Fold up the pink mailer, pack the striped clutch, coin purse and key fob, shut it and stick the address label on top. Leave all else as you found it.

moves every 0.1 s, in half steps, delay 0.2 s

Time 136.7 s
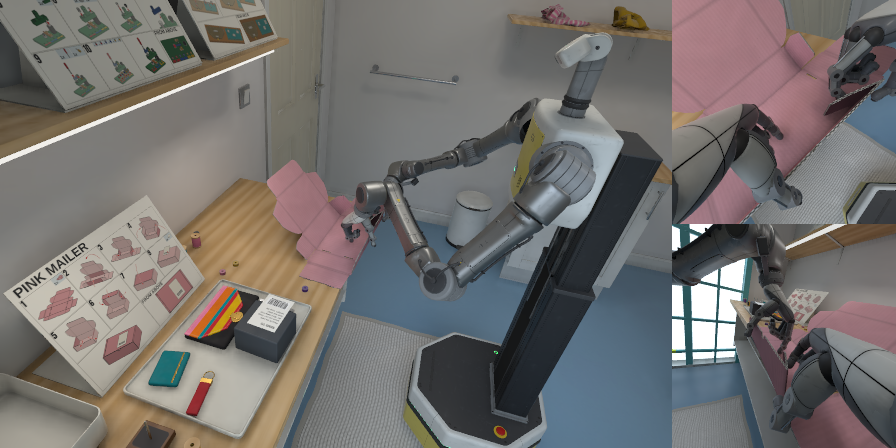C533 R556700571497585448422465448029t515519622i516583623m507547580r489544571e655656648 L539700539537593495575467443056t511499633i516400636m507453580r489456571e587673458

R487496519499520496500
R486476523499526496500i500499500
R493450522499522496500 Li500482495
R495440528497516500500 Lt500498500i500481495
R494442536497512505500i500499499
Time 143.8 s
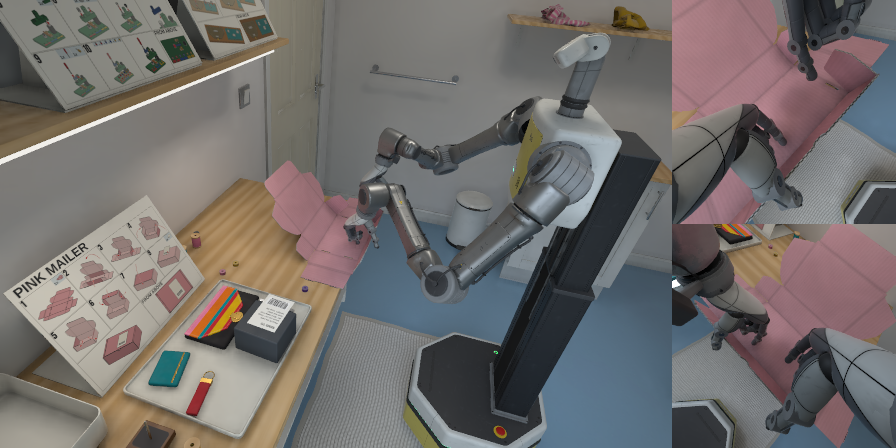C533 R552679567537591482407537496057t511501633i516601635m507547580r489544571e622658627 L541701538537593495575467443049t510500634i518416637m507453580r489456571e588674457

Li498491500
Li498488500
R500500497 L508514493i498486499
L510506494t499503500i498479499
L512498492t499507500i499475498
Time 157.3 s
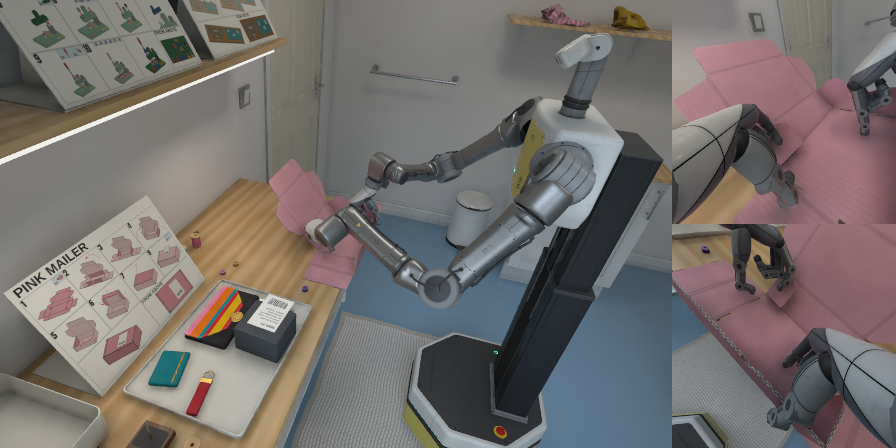C533 R543700564533593483406533496047t511507633i516592639m507549568r489546561e624663621 L505700536519590538564518425028t515480622i517418623m507453580r489457571e582668446

Rt500508501i500505499
Rt500508501i500506499 L501496492504502499500
Rt500508501i500507499 L509484474519512497500
Rt500508501 L511466464526518493500i499499500
Rt500509501m500499501 L511446461523518490500
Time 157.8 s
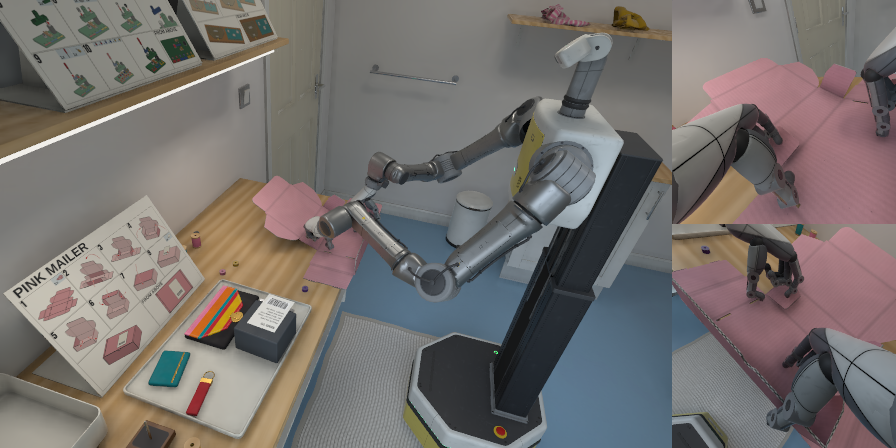C533 R543700564533593483406533496049t511505633i516591639m507549568r489546560e624663621 L504702539515594532569513428028t515480622i517418623m507453580r489457571e581669452

Rt500511500i500505499r500500501 L513434463519514492500
Rt501517500i501499500 L517432464515510495500i500501500
Rt501518500i501498500 L529444467507504508500
Rt500515500i500499499m500501499r500500499 L547462472497496521500
Rt500512500i500502499 L560472475494490529500
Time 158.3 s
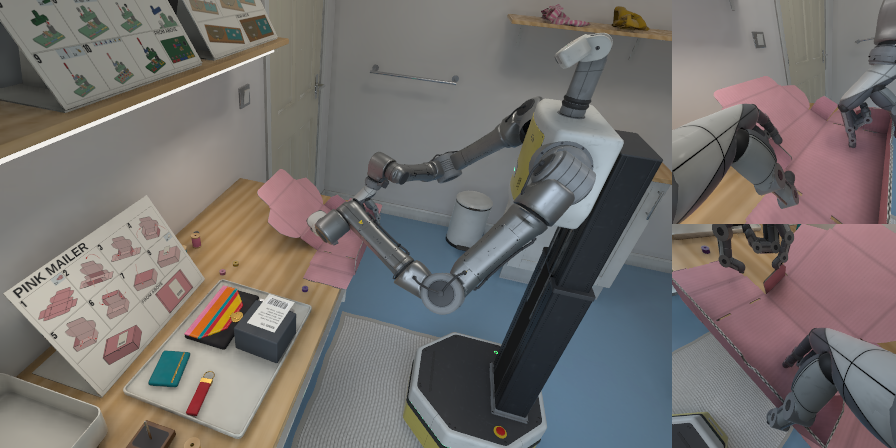C533 R543700564533593483406533496047t511506633i516591639m507548569r489546561e624663621 L509687529523586545560524424029t515480622i516418623m507453580r489457571e581666440

Rt500510501i500504499 L564476476493488532500e578538468
Rt500508501i500505499 L548482485494492524500
Rt500507501i500506499 L520492496498496510500
Rt500507501i500506499
Rt500507501i500507499
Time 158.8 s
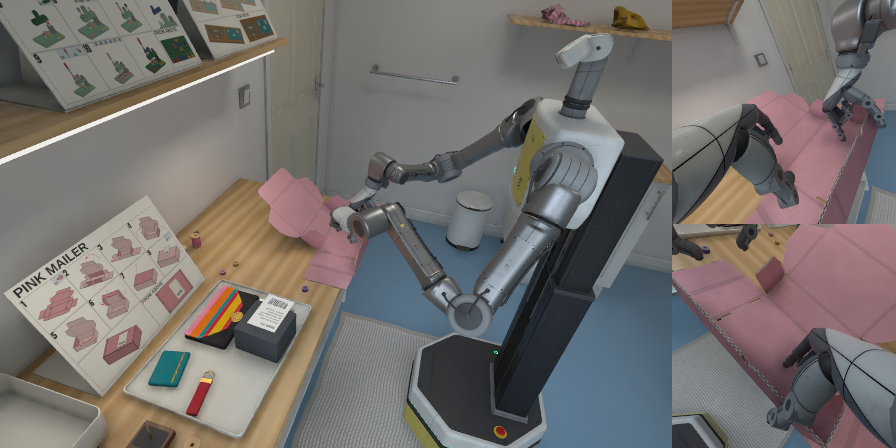C533 R544700563533593483406533496048t511506634i516592639m507549568r489546560e624664621 L522680523498591541559534427028t515480622i516418623m507453580r489457571e597673430

Rt500508501m500499501
Rt500514500i500502499r500500501
Rt501519500i501497500
Rt501519500i501496500 L501500502
Rt500516500i500498500m500501499r500500499
Rt500513500i500501499
Rt500510500i500503499
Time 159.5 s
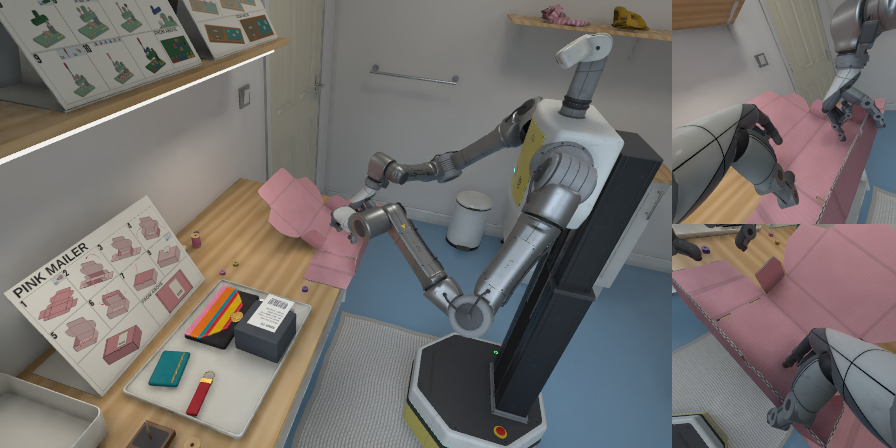C533 R543700563533593483406532496047t511507633i516591639m507548569r489546561e624663621 L522680523498591541559534427028t515480622i516418623m507453580r489457571e598673429

Rt500509501i500505499
Rt500507501i500506499 L505500496501498502500
Rt500507501i500507499 L522500473508492512500
Rt500508501m500500501r500500501 L539502448514484522500
Rt500509501 L549502437517480525500
Rt500509501i500508499m500499501 L552506437515480524500
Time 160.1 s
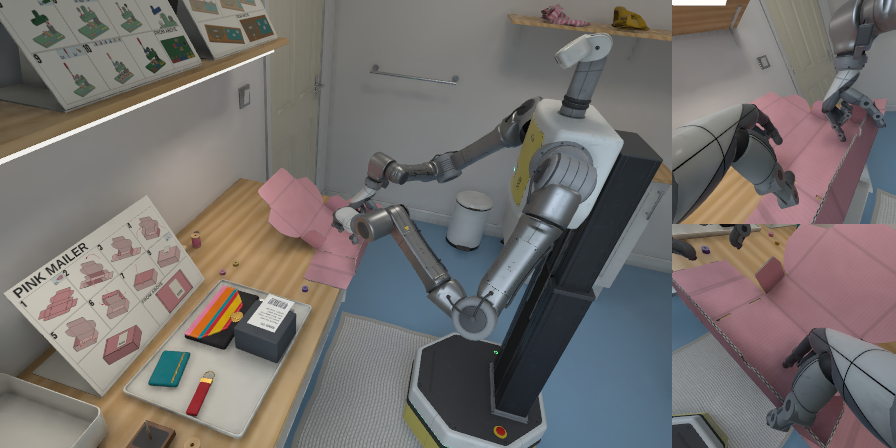C533 R543700563533593482406533496050t511504633i516591639m507549568r489546560e624663621 L524680520494590543560538429028t515480622i516418623m507453580r489457571e603675427

Rt500513500i500502499 L561524445511488519500
Rt501515500i501499500 L572540451509494516500
Rt501515500i501498500m500500499 L578550456508498512500
Rt500510501i500502500r500500499 L574558460506502510500e600470451
Rt500506500i500505499 L550576475e562474462
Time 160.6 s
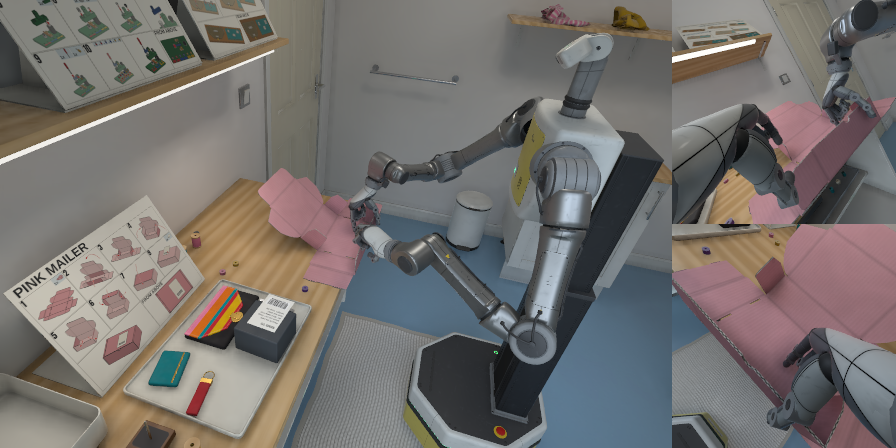C533 R543700563532593482405532496048t511507634i516593638m507548569r489546561e624663621 L539684505470580551558558443028t515480622i516418623m507453580r489457571e638680418

Rt500503501i500507499m500500501r500500501 L525592492
Rt499502500i500509498m500500503r500499502 L508602503499500498500
Rt500502500m500499504r500499504 L497592505497502497500
Rt500503500i500510498m500499504r500499504 L477544507499504493500
Ri500511499m500499503r500499503 L458494510500508487500
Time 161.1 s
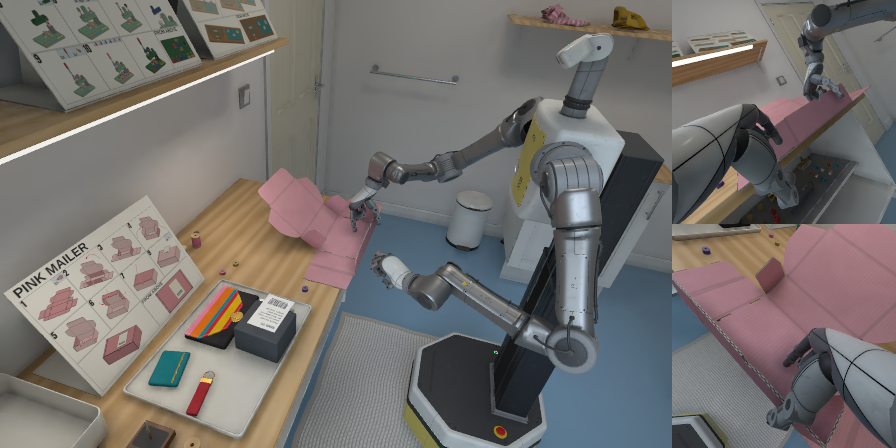C533 R543700563532593482405532496049t511505634i516593638m507548569r489546561e624663621 L551705499466577554555563445028t515480622i516418623m507453580r489457571e652675410

Rt500503501m500500503r500499502 L453468516503512482500
Rt500502501i500512499m500500503r500499502 L459462522502516477500
Ri500513498m500500503r500500502 L468462530499518474500
Rt500508500i500509498 L476464536496520471500
Rt501513500i501504499m500500498r500500499 L484466543494522468500
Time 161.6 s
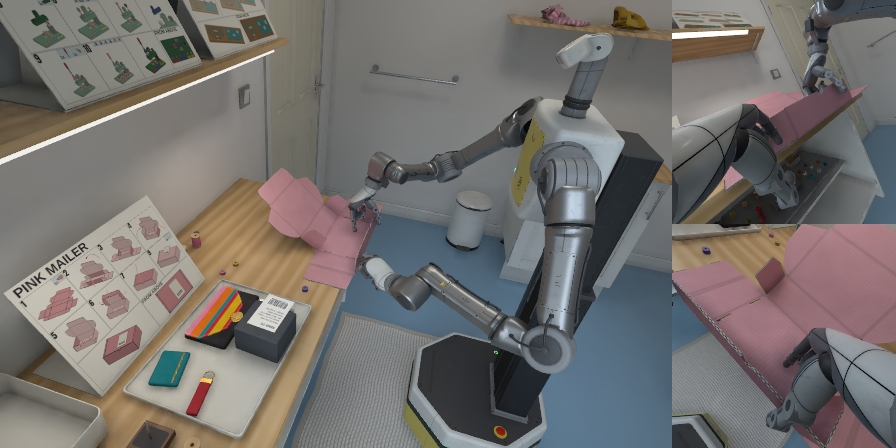C533 R543700563533593483405532496050t511503634i516593639m507547575r489544566e624663621 L542706503481580557557556440028t515480622i516418623m507453580r489457571e633671405

Rt501518500i501497500m500500497r500500497 L489470546492524472500e404474511
Rt501514500i501500500m500500497 L495476552490530479500
Rt500509501i501504500m500500497r500501497 L501482557491534487500i500497501
R507526502500498487500t500505501i501507500m500500497r500501497 L511492556493536492500i499494501
Rt500503501i503510499m500501497r500501498 L521502555496540498500i498488502
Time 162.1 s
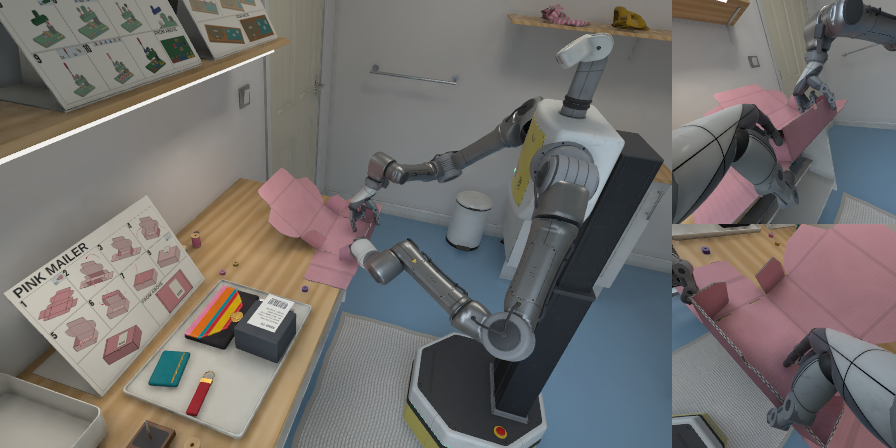C533 R543700564532593483405532496047t512507633i515593638m507547574r489544565e624663621 L540698513513584552554538425026t515480622i517423623m507453580r489457571e607664406

Rt500503500i502513498m500501500r500500501 L531514542500540503500i498488503
Rt500504500i502512498m500500502 L532522525501536504500i499493501
L522516510501522504500
Rt500505501i500514499m500500502r500500502 L508506503500506500500i500502500
Ri500516499m500500502r500499502 L495492497497488497500i501504501
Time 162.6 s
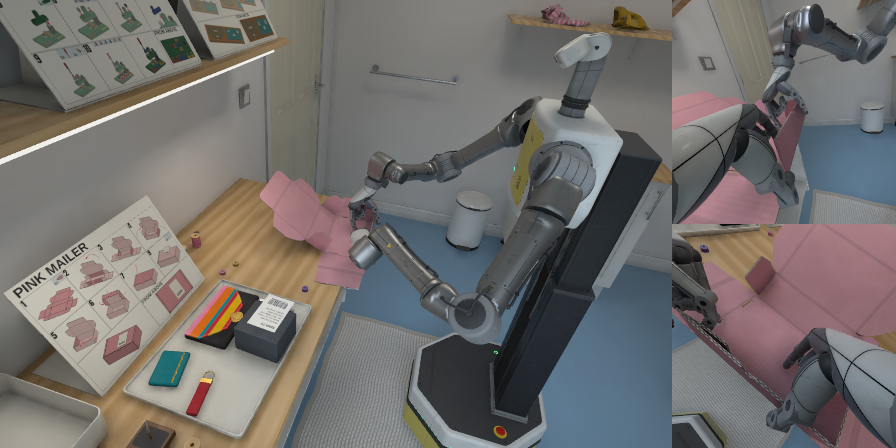C533 R543700564533593483406533496049t511503633i516589638m507548572r489545564e624663621 L545699524530585543527536411031t515480622i516412624m507453580r489457571e592660414

Rt500504501m500500503r500499503 L484472490496476495500i501506501
Rt501505501 L481446484497474497500i501505500
Rt501509501i501511499m500500501r500500501 L479432481502480499500i501504499
Rt501514500i501506499m500500498r500501498 L468440478504488502500
Rt501517500i501502499m500500497r500500497 L451456474507494502500
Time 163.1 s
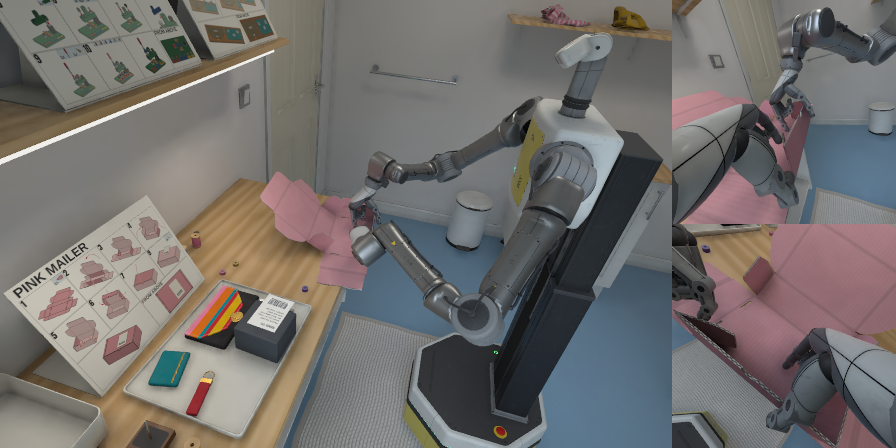C533 R544700564533593483406533496049t511503634i515589639m507547575r489544567e624663621 L543693522527585545538533414029t515480622i516416624m507453580r489457571e593658410

Rt501516500m500500497r500501497 L436472471510500502500
Rt500511501i501505500m500500497r500501497 L433482471510504505500i499500500
Rt500507501i501508500m500500497r500501497 L459490483505502503500
Rt500505500i501511499m500501497r500501498 L486496496
Rt500505500i501513498m500501500r500500501
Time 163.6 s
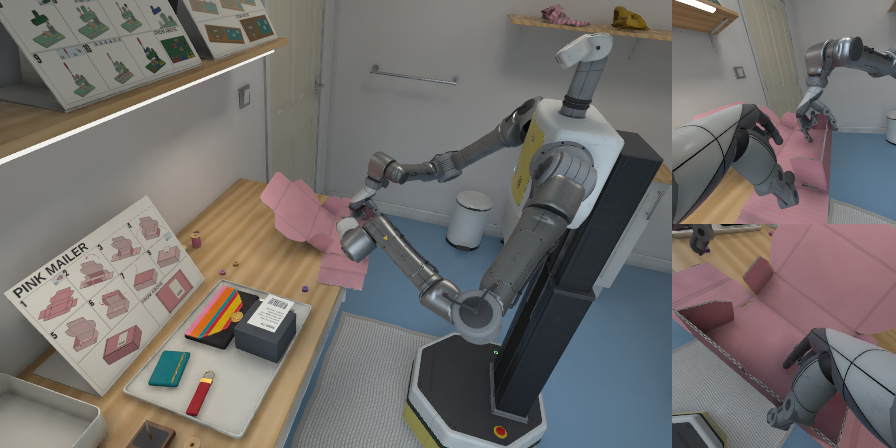C533 R544700564533593483406533496046t511506633i515590638m507547572r489545563e624663621 L529682515523583552541540418028t515480622i517419623m507453580r489457571e589653407

Rt500505501m500500502
Rt500504501i501514499m500499503r500499503
Rt500503501i501516499m500499504r500499503
Rm500500504r500499503 L510504494497490505500
Rt501506500i501515498m500500503r500499503 L525510483490476516500e555514466
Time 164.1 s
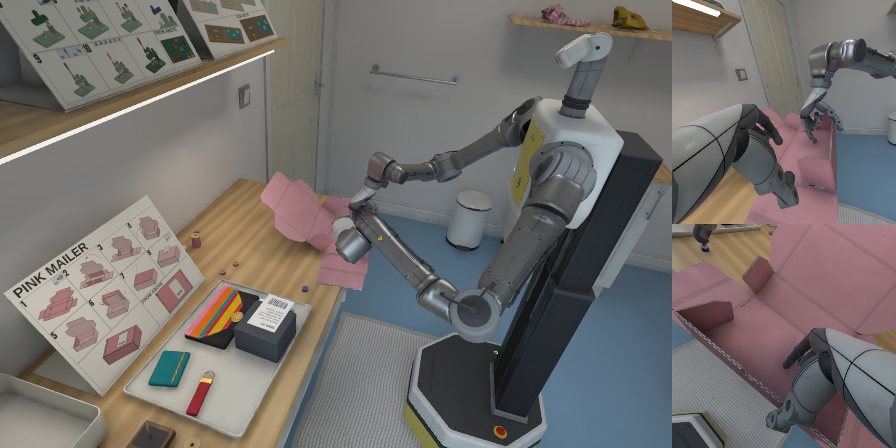C533 R543700564533593483406533496050t511502633i516589638m507548572r489545564e624663621 L527681514522582552541541418028t515480622i516419624m507453580r489457571e588652408

Rt501512501i501510499m500500501r500500501 L538510480487466522500e583534468
Rt501516500i501505499m500500497r500501498 L542506482488464523500e603558491
Rt501514501 L542506482488464526500
Rt500511500i501507499m500500497r500501497 L540510482488462526500
Rt500507501i501510500m500500497r500501497 L534516478488464523500
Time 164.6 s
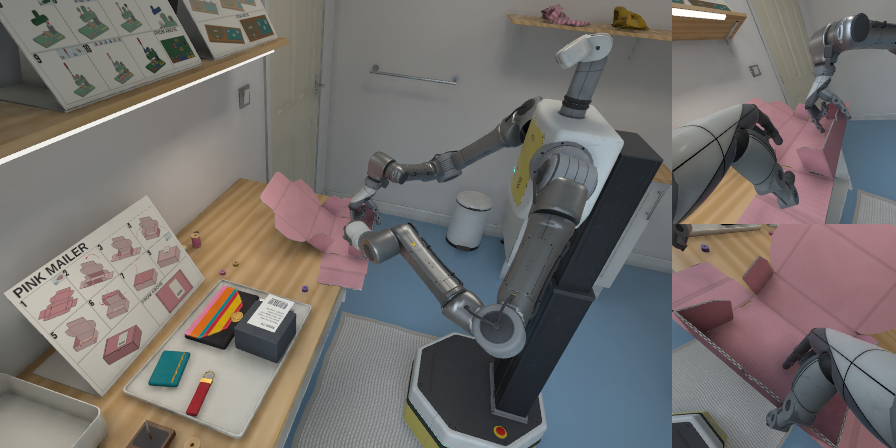C533 R543700564533593483406533496047t511505633i515589638m507547574r489545566e624663621 L534683510500588548553541425028t515480622i516419624m507453580r489457571e604659402

Rt500505501i501512499m500501498 L529524475489468520500
Rt500503501i501513499m500501500r500499500 L519542467490478513500
Rt500503500i501515497m500500503r500499502 L506566461
Rt500508500i501510498r500499503 L493582461498496501500
Rt501514500i501504499m500500501r500500501 L485586471
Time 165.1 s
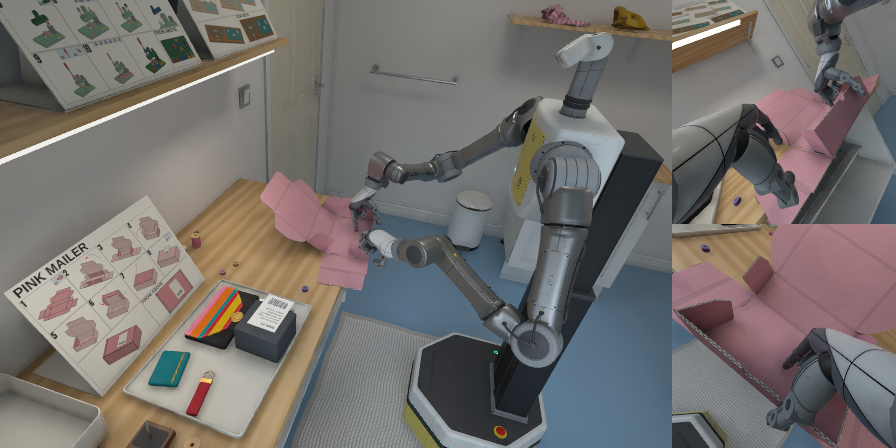C533 R544700564533593483406533496047t511505634i515589639m507548570r489546562e624663621 L541689502470589534564545438028t515480622i516419624m507453580r489457571e635676413

Rt500517500i501501499m500500498r500501498 L480564486500500500500
Rt500514500i501504499m500500497 L475530498
Rt500511501i501507499m500500497r500501497 L469506503500502500500
Rt500509501i501508499m500501497 L469500503500504500500
Rt500508501i501509499 L471500504500508500500
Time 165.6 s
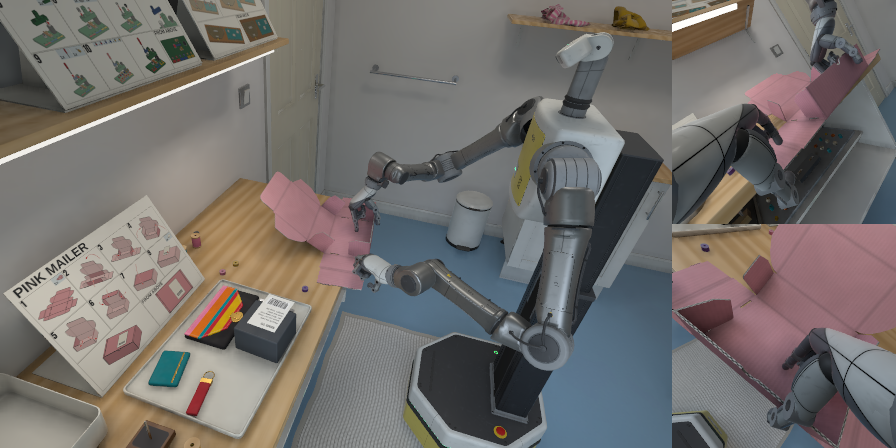C533 R544701564533593483406533496045t511507633i515588639m507548571r489546563e624663621 L537706496469589534565546439028t515480622i516419624m507453580r489457571e638676411

Rt500508501i501510499r500500499 L473500502500510500500
Rt500507501 L474500501500510500500
Rt500506500 L476500502500508500500
Rt500505500 L479498503500508500500
Rt500505500i502505499 L484500503500506500500
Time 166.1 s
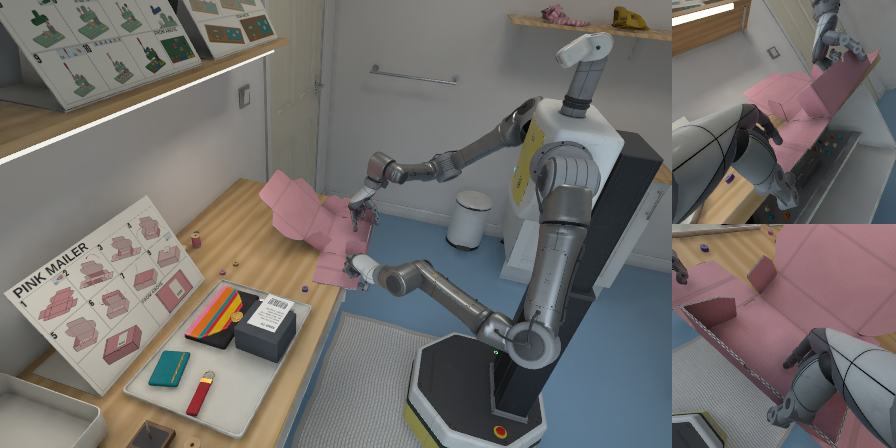C533 R543700564533593483406533496045t512509634i515591639m507549568r489546561e623663621 L530706497472589536560546435029t514481622i516419624m507453580r489457571e626671407

Rt500504500 L490500501500504500500t500498500
Rt499503500i502505499 Lt500497500
Rt499503500 L508502493
Rt499502500i502506499 L524506482
Rt499502500 L525506483
